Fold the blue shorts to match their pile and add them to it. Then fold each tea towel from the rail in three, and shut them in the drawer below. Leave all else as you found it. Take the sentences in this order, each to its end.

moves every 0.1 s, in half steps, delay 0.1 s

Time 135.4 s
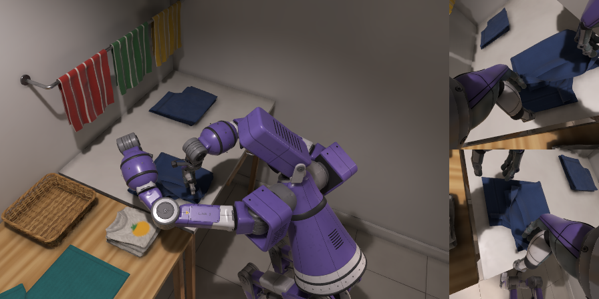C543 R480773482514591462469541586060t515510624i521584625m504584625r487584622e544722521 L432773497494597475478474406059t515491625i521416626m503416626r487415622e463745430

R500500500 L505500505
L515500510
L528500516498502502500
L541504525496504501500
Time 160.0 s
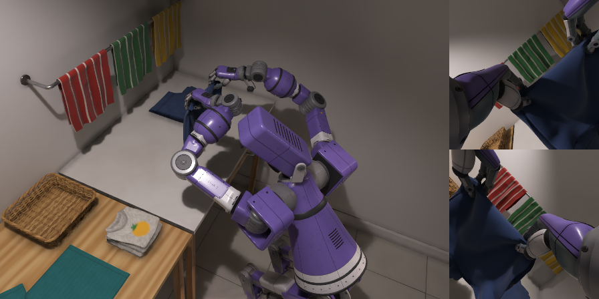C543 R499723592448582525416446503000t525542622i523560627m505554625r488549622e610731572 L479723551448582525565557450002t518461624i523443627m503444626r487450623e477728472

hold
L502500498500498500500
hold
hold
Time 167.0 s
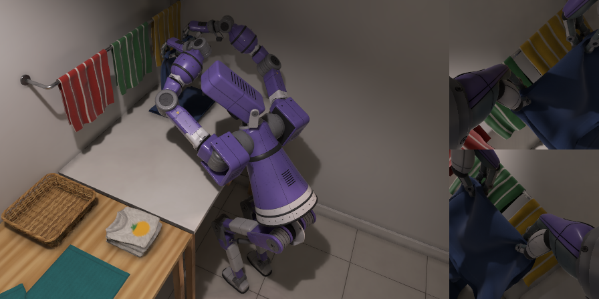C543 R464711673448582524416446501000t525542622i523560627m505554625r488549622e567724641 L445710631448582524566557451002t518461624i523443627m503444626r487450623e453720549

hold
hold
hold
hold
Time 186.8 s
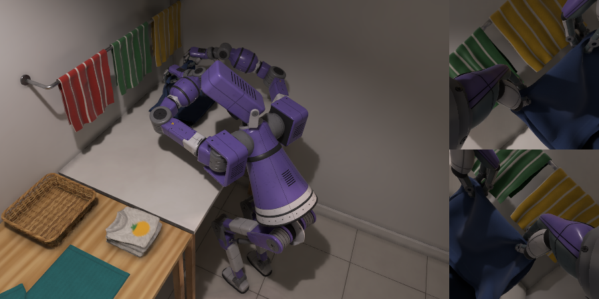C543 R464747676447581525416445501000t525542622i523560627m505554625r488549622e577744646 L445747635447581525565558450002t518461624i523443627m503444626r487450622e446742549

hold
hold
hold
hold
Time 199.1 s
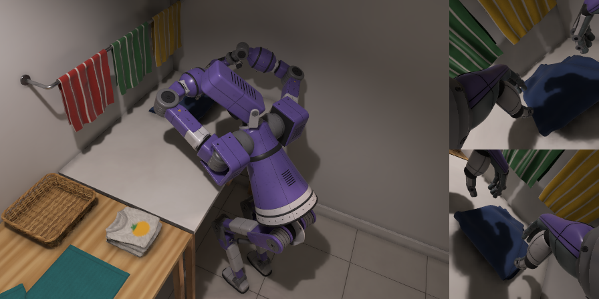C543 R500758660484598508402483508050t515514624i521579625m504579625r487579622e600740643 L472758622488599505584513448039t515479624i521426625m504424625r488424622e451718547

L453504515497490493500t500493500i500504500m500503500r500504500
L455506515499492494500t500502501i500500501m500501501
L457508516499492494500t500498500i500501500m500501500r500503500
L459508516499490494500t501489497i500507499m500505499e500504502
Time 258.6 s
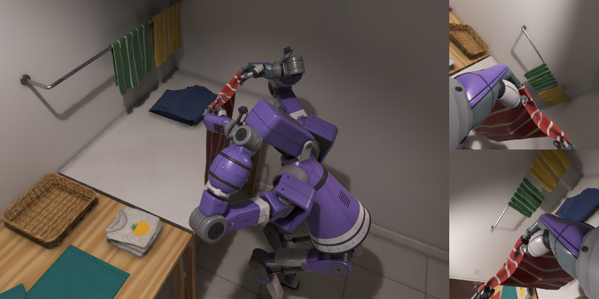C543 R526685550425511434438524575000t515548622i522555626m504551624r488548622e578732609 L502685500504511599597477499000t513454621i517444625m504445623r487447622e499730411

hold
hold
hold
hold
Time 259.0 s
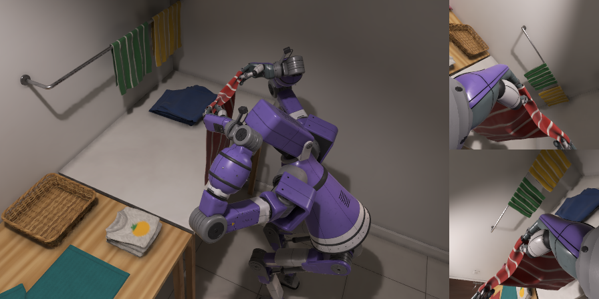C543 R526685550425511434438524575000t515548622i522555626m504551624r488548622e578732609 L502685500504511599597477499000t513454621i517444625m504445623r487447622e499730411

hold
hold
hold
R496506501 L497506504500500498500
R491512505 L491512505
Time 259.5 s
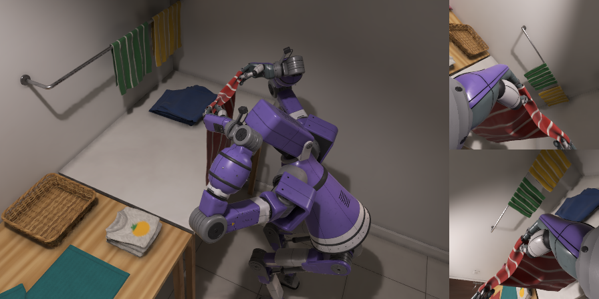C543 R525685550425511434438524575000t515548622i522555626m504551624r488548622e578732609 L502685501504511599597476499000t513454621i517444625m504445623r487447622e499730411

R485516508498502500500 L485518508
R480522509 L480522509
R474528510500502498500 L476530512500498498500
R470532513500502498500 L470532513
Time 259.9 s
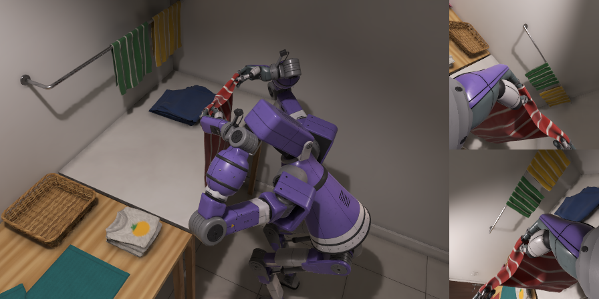C543 R521690551425511435439524575000t515548622i522555626m504551624r488548622e578737610 L498690503503511599597475499000t513454621i517444625m504445623r487447622e498734410

R465534517498502498500 L465534517498498498500
R461536518498502498500 L461536518496498497500
R460534520501502496500 L460534520498498498500
R458534522 L456534520498498498500
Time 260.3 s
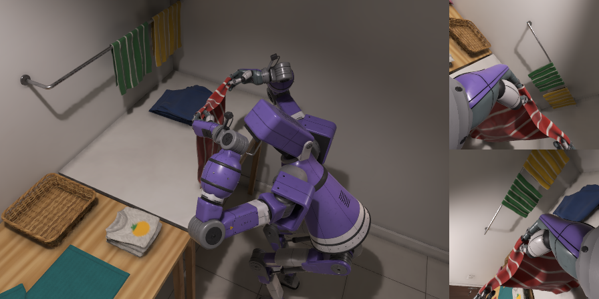C543 R514696555424512436440526576000t515548622i522555626m504551624r488548622e578742610 L491696506502512599597474501000t513454621i517444625m504445623r487447622e498738410

R456532521498502498500 L456532520498498498500e498518500
R456532521 L456532521498498498500
R456532520499502496500 L456532521498498498500
R458534520499502496500 L458534520499498496500
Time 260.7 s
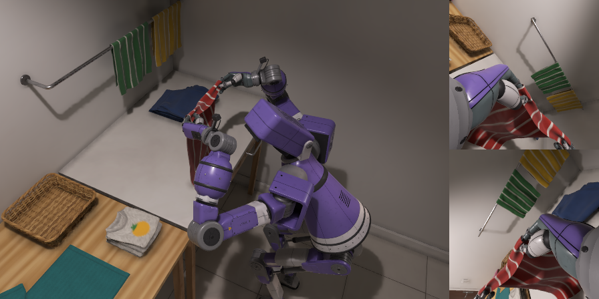C543 R505703559424513437441527576000t515548622i522555626m504551624r488548622e578749611 L482703510502513599596473502000t513454621i517444625m504446623r487447622e497742410

R458534520499502496500 L458534520499498496500
R458536520499502496500 L458536520496496497500t506474485
R461536518499504496500 L460536520496496497500
R461536518499504496500 L461536518499498496500
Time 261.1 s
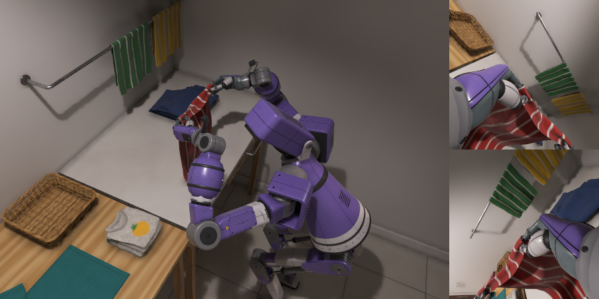C543 R496711563423515437443530577000t515548622i522555626m504551624r488548622e577754610 L473711515500515599595470504000t513454621i517444625m504446623r487447622e495746412

R461536518 L461536518499498496500
R460538520499502496500 L461536518498498498500
R460536520499504496500 L461538518496496497500e497510508
R461536518499504496500 L461538518497496495500r500501500
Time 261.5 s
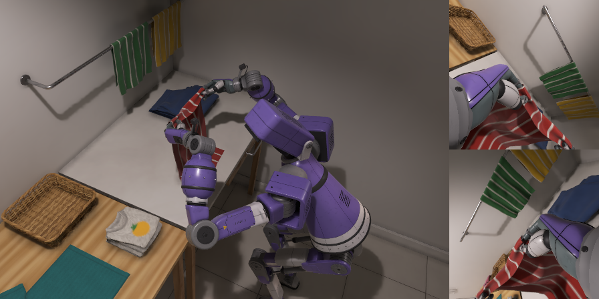C543 R487719568422517439446532578000t515548622i522555626m504551624r488548622e576760609 L464720519499517599594468507000t513454621i517444625m504446623r487447622e494751415

R461538516499502496500 L461536518
R461538518499502496500 L461538518499498496500
R460538520499502496500 L461538518497498495500
R463536518499502496500e494510497 L461536518496498497500
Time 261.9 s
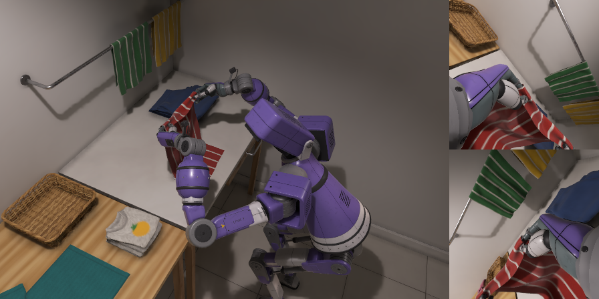C543 R478727572422519440448535578000t515548622i522555626m504551624r488548622e574764607 L455727523498519598593465508000t513454621i517444625m504446623r487448622e493754418

R463536518501504496500 L461538518496496497500
R460536520501504496500 L460538520
R459538518499504496500 L460536520498496498500
R461536518 L463536518e495508517
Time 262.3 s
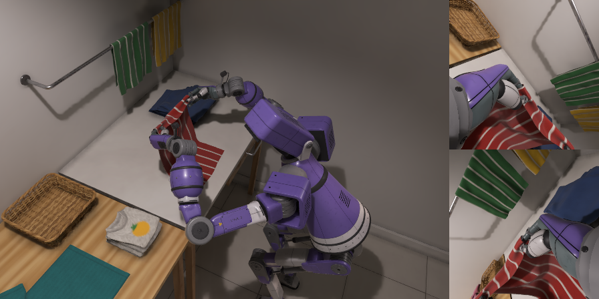C543 R470735576422521442451536579000t515548622i522555626m504551624r488548622e572766606 L447735527496521598592464511000t513454621i517444625m504446623r487448622e491758423

R461536518500504498500 L461536518498496498500
R460536520500504498500 L461536518496496497500
R461536518501504496500 L461534518
R460536520 L460534520498496500500
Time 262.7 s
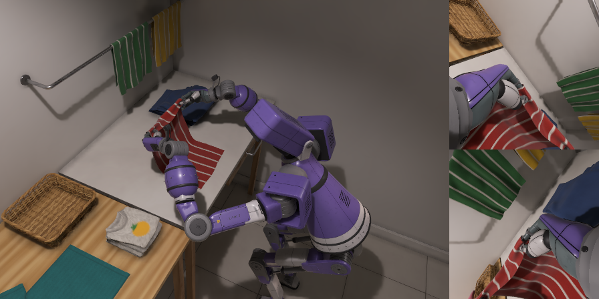C543 R461743580421523443453537580000t515548622i522555626m504551624r488548622e569769603 L438743531495522597592462513000t513454621i517444625m504446623r487448622e490760428

R461534518500504498500 L461534518498494500500
R461536518500506498500 L461536518
R458534520502506498500 L459536518498496500500
R460534520502504498500 L460534520498496500500
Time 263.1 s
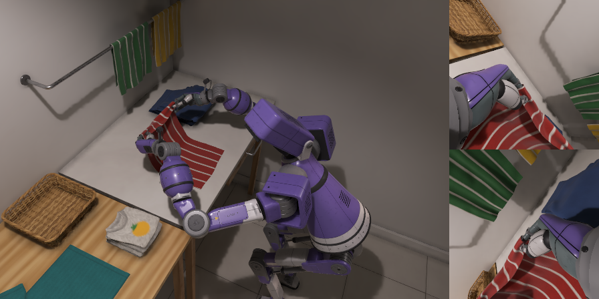C543 R452751584419524446456537582000t515547622i522555626m504551624r488548622e565771600 L429751535492524597591462517000t513454621i517444625m504446623r487448622e489762433

R461534518500504498500e482500487 L460534520498496500500e493502529
R461534518500504498500 L461536518496494499500
R461532518500504498500 L461534518
R458536520501504496500 L460534520498496500500
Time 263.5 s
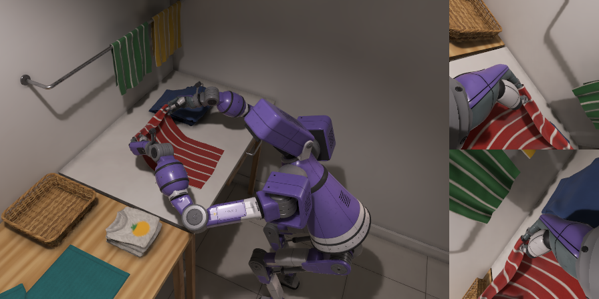C543 R445757588419526447458537583000t515547622i522555626m504551624r488548622e562771598 L422757539490526596591463520000t513454621i517444625m504446623r487448622e488763438

R461532518500504498500 L461532518498496498500
R465530517500504498500 L463530516498496500500
R471526516502504498500 L470526513498496500500
R476520512502504498500 L476520512498496500500
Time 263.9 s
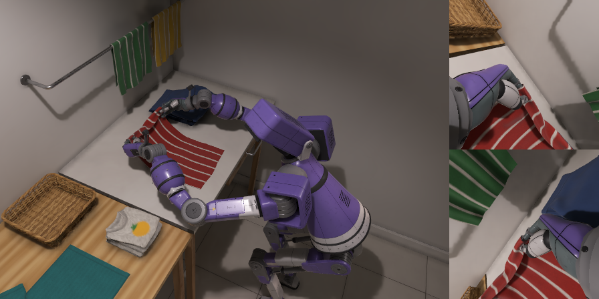C543 R437764592418527449461538584000t515547622i522555626m504551624r488548622e556771594 L414764543488527596590462522000t513454621i517444625m504446623r487448622e488764446

R480516509 L480514509
R487512504 L487510506
R493506503500502500500 L493506503500498500500
hold
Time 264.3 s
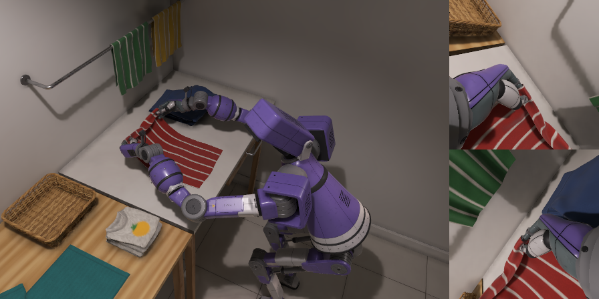C543 R433767593418528451462537585000t515547622i522555626m504551624r488548622e553771591 L410767545487528595590462523000t513454621i517444625m504446623r487448622e487764451

hold
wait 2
L500502498
R502504500498500498500 L500506500498500498500
R502510502497500495500 L502510502497500495500
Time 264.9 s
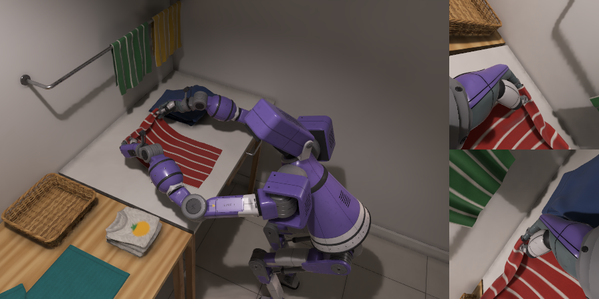C543 R433767593417528451462537585000t515547622i522555626m504551624r488548622e553771591 L410767545486528595589462524000t513454621i517444625m504446623r487448622e488765451

R501514504497500491500 L503514505497500493500
R504518503498500490500 L504518503495498491500
R506522503496502487500 L506522501494498489500
R510526504494502485500 L508524501492500487500
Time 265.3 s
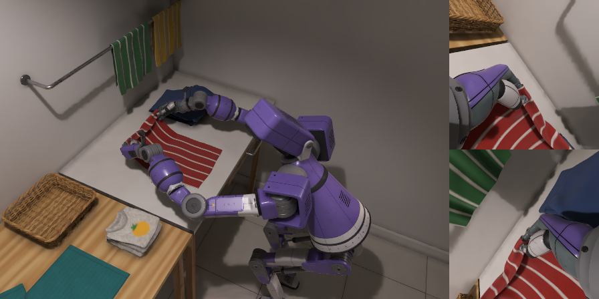C543 R434771594419532450465541584000t515547622i522555626m504551624r488548622e553770591 L411771545487532594587458526000t513454621i517444625m504446623r487448622e488765452

R510522502493502483500 L510524502490500484500
R512520502493502483500 L512520502488498484500e496484510
R516514499493502481500e497486504 L516514499488496484500
R521512495495502481500e501484508 L519510495489496482500
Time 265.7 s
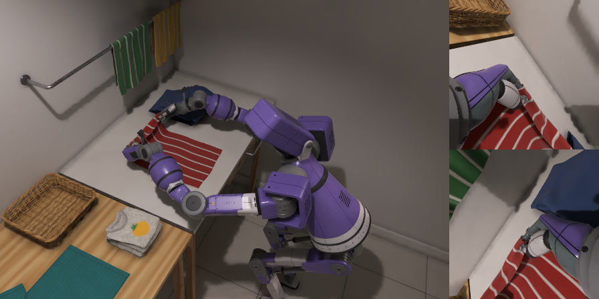C543 R436775594422538450471549582000t515547622i522555626m504551624r488548622e552770590 L413776546490538592583452529000t513454621i517444625m504446623r487448622e487763454

R526506492495502481500 L526508492489498482500
R528508488495504479500 L530506490488498484500
R530506489495504479500 L532506489488496484500
R532506487495502479500 L532506487487496482500
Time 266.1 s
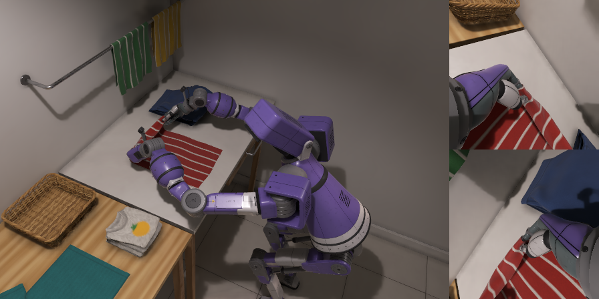C543 R441778593427547450480556581000t515548622i522555626m504551623r488548622e553767592 L418778544493547588575445535000t513454621i517444625m504446623r487448622e487761454

R530508489495502481500 L530508489487498482500
R528508488495502481500 L530508490488498484500
R526510488495502481500 L528510490488498484500
R526510486495502481500 L526510490488498484500
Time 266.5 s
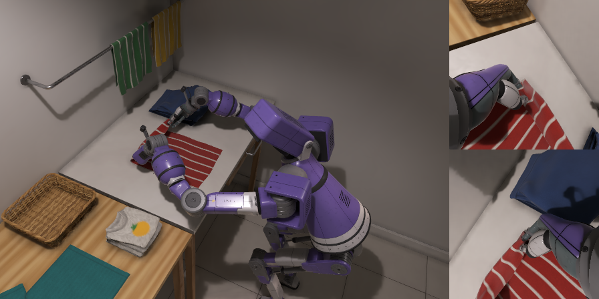C543 R448780590433555450490561579000t515548622i522555626m504551623r488548622e553766593 L425780541497555583567439542000t513454621i517444625m504446623r487448622e487759453

R526512488495502481500 L526512490488500484500
R526514490495502481500 L528512490488500486500
R524514488495502481500 L526514490488498486500
R524514488495500481500 L526514492488498484500
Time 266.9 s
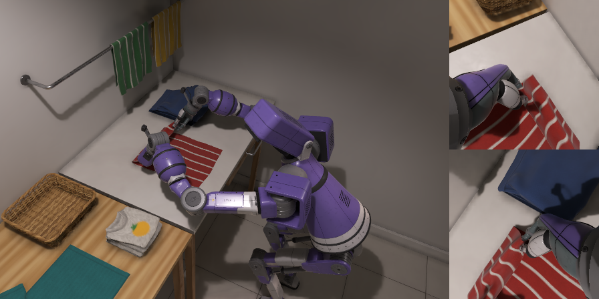C543 R454782588440562449500564577000t516548622i522555626m504550623r488548622e553765593 L431782538503562578560436549000t513454621i517444625m504446623r487448622e486758454

R524514488497500481500 L526514490488498484500
R526514490497502481500 L524514490490498486500
R524514488497502483500 L524514490490498486500
R524514488499502484500 L524516488488500488500e500494500
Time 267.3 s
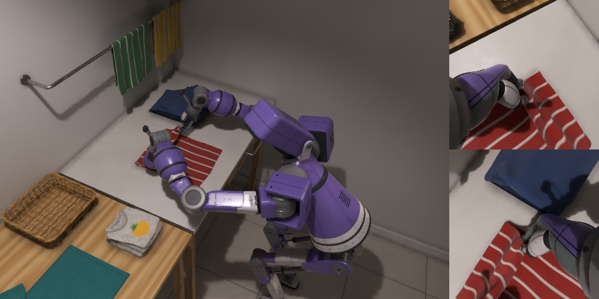C543 R460786585449568447511566574000t516548622i522555626m504550623r488548622e552765592 L437786536509568573551434555000t514454621i517444625m504446623r487448622e487758455

R524516488499500484500 L524516490489500490500e498494498
R524516488498500486500 L524516490489498490500
R522516489498500486500 L524514490489498490500
R520514491500502488500e502496502 L522512491491500491500
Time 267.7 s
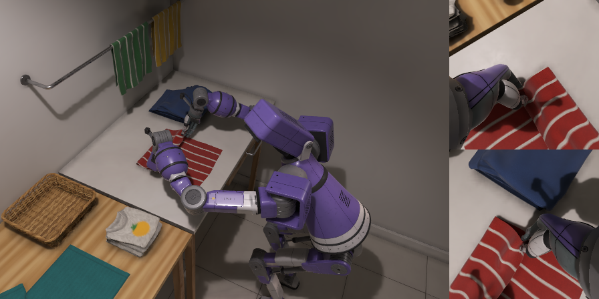C543 R466790582457573447518565574000t516548622i522555626m504550623r488548622e552766592 L442790533514573567545435561000t514454621i517444625m504446623r487448622e486758455

R517512493500502490500 L517512493493500493500
R515510494499500492500 L515512494493500493500
R511508494499500492500 L511508496495500495500
R507506495499500494500 L507506497497500495500
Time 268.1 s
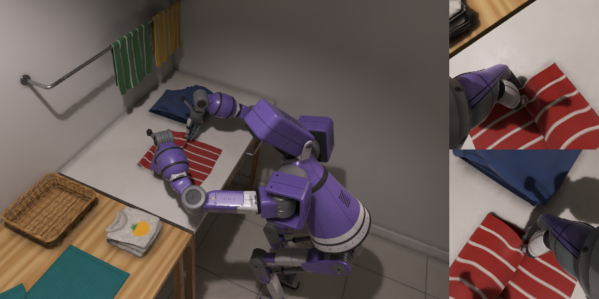C543 R469792581461575447523564573000t516548622i522555626m504550623r488548622e553766593 L446792532517575564542436564000t514454621i517444625m504446623r487448622e487758455

L503504496
L502502498
hold
hold
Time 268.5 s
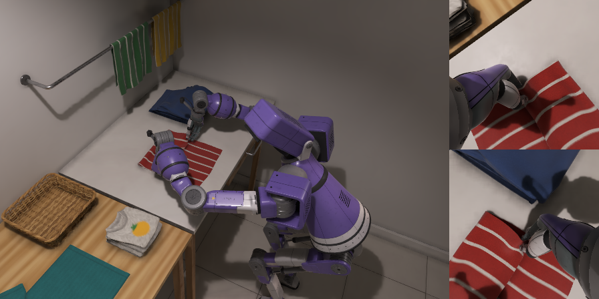C543 R470793580463576446525564573000t516548622i522555626m504550623r488548622e552766592 L447793531518576563541436565000t514454621i517444625m504446623r487448622e487758455

R502500502504500499500 L499500504495500503500
R503502505507502497500 L501500506493498505500i503520491
R501500504507502497500t503519490i498483492m501497498r500502500 Lt504481491i503516494m501504499r500499500
Rt500503499i499493497m501502501r500506500 L500500502498500502500t502498499i503507498m501499501r500495500
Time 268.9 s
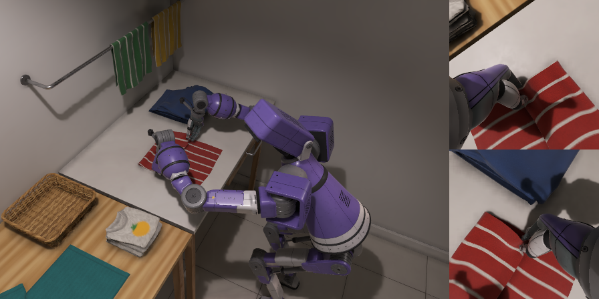C543 R470793580463577448526562574000t516548622i522555626m504550623r488548622e552765592 L447793532517578561542439567000t514454621i517444625m504446623r487448622e487758456

R500498500t499489502i499502499m500508502r500508500 L498498500498500502500t501510503i503499500m500496502r500493500
R502498500502500498500t499489502i499501499m500506502r500507500 Lt499511502i501498500r500494500
R502498502t499485502i499503499m500509501r500507500 L500498500498500500500t500513502i501495500m500494501r500495500
Rt500492501i500503500m500504500r500504500e501492504 L500498498498500500500t500507501i501497500m500497500
